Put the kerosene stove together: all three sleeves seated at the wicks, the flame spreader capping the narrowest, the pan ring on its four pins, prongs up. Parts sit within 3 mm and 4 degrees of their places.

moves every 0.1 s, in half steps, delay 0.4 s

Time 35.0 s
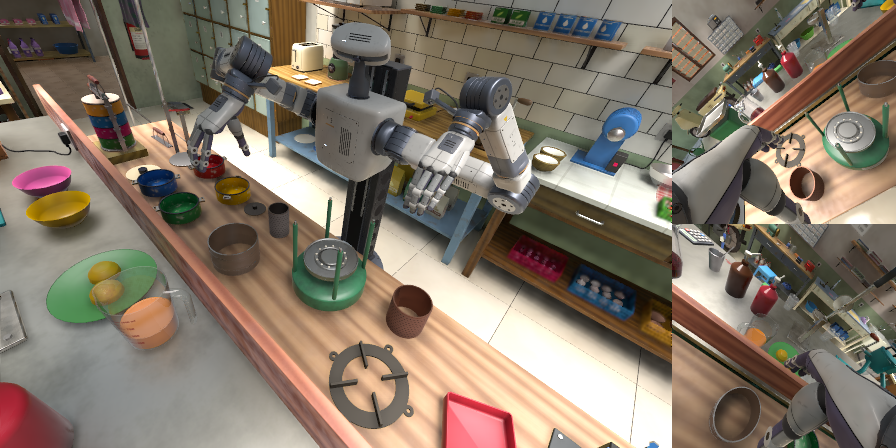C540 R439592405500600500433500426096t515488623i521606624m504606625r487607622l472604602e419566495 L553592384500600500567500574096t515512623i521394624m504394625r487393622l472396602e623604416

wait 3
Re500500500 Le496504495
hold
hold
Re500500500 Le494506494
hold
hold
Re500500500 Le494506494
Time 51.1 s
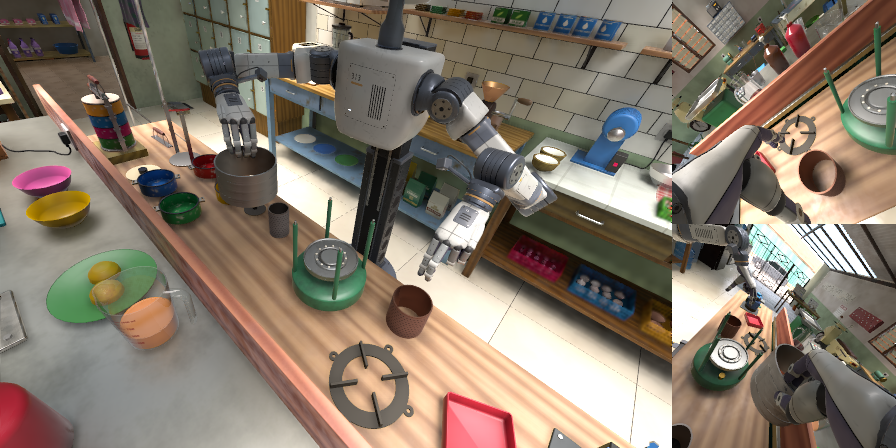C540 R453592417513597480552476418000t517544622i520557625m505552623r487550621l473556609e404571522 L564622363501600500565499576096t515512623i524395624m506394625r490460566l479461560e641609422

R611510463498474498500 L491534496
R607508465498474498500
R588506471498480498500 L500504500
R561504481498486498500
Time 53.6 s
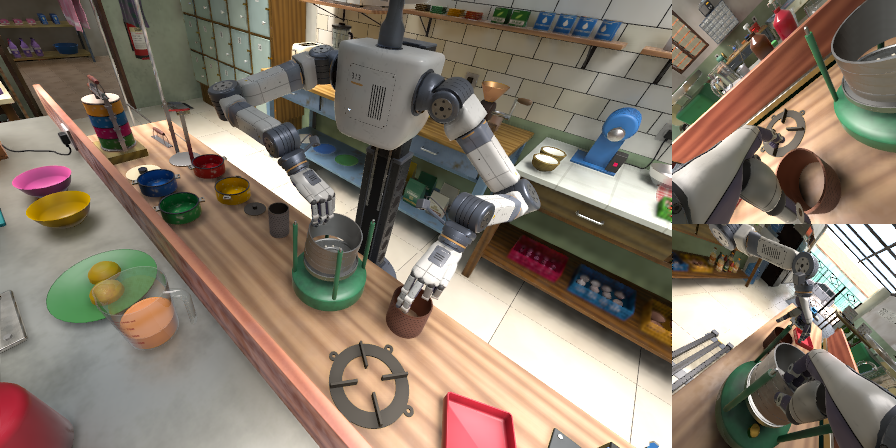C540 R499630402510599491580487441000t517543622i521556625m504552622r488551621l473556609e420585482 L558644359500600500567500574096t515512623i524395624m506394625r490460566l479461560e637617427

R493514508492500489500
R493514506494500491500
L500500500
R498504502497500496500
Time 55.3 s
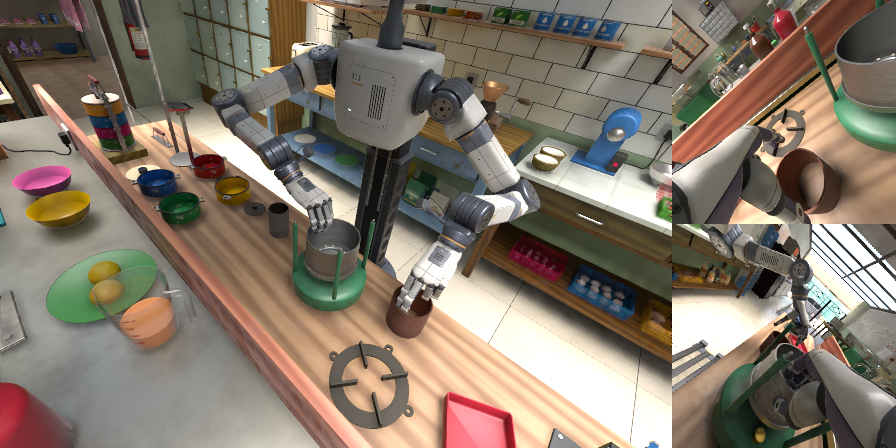C540 R498635403520596482578473443013t516534623i521564625m504560623r487559622l473562609e419594489 L558644359500600500567500574096t515512623i524395624m506394625r490460566l479461560e637617427

R502442500
R500418500502504502500
R495398505504506501500e484436491
R486392513507508503500t500494500i500505500m500506500r500506500l499506500
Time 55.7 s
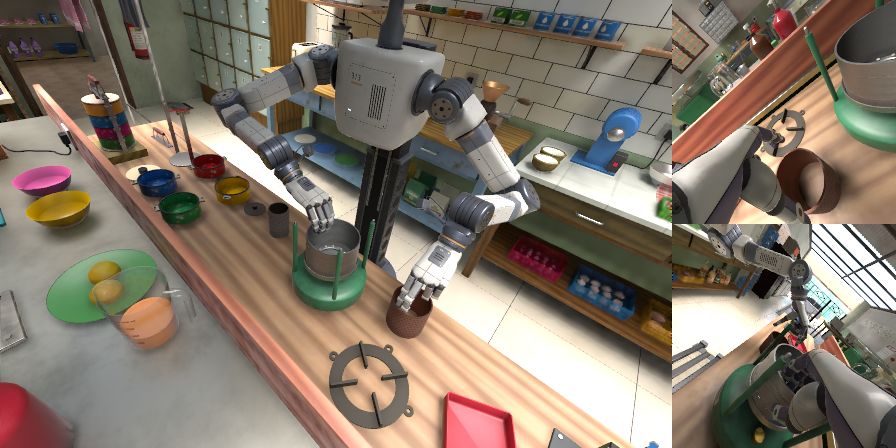C540 R498633403520596483577474443022t515528624i521566626m504565625r487566621l473567609e419592488 L558644359500600500567500574096t515512623i524395624m506394625r490460566l479461560e637617427

R468406531507510505500t500482500i500517500m500518500r500516500l499518500
R449432551509514504500t500473500i500527500m500524500r500525500l498526498
R431466570509516506500m500520500l500520498
R423496579509516506500m500512500r500513500
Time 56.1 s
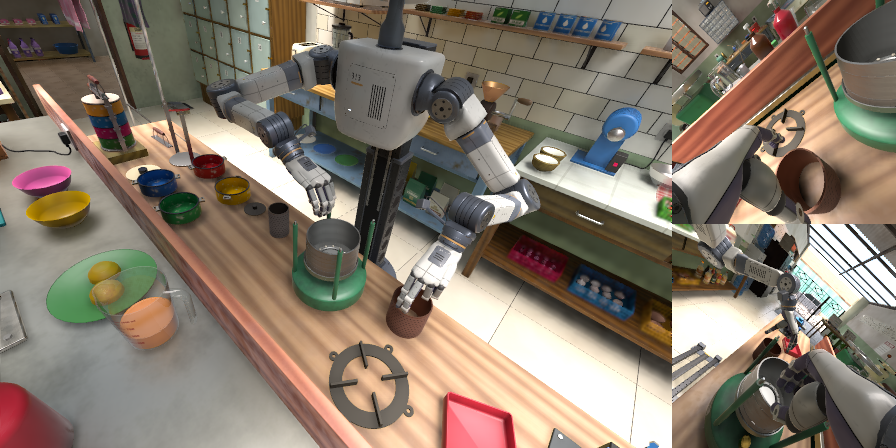C540 R497618404519597484576475440022t515528624i521565626m504565625r487566622l473568609e417585487 L558644359500600500567500574096t515512623i524395624m506394625r490460566l479461560e637617427

R423522579510518508500
R424540577512518508500e474496599
R433562569512518508500l500501500e482502592
R439578562512518508500
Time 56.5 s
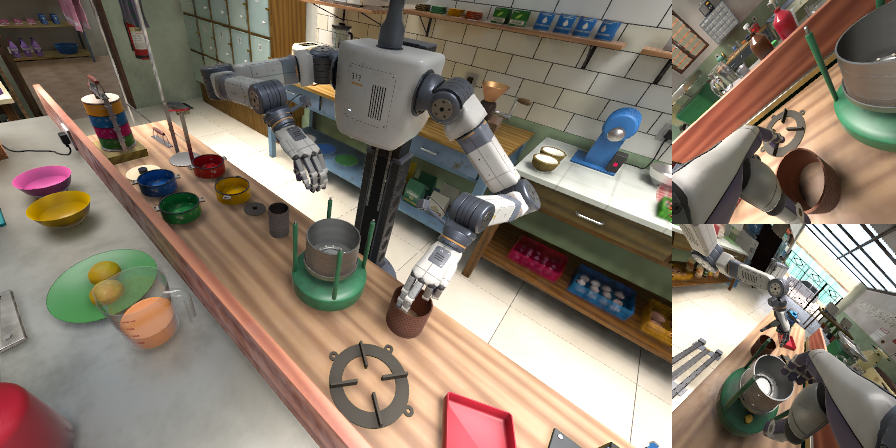C540 R485607416513598488570482431074t515502624i521592626m504591626r487591622l472594608e409575500 L558644359500600500567500574096t515512623i524395624m506394625r490460566l479461560e637617427

R451594551510518508500
R460600541508518509500
R470600531508516509500
R475592526508514509500
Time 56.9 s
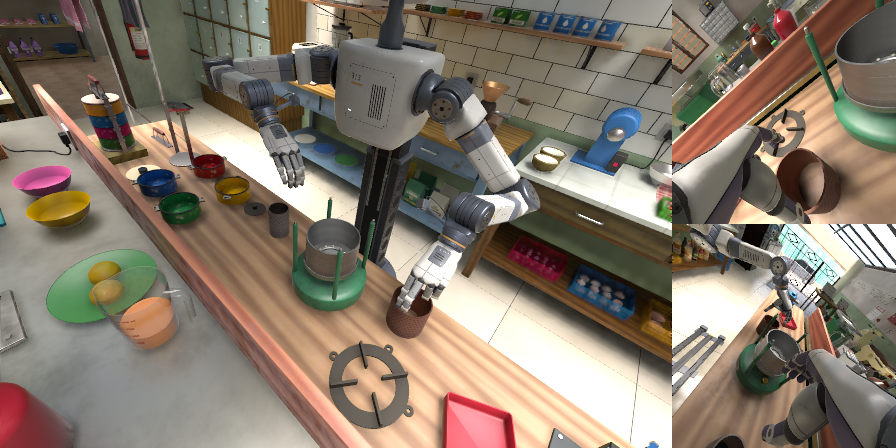C540 R471617430507600494561491422077t515501624i521593626m504592626r487593622l472594607e405575518 L558644359500600500567500574096t515512623i524395624m506394625r490460566l479461560e637617427

R483568518505510505500
R488546513503506504500
R495522505
R498508502500502502500
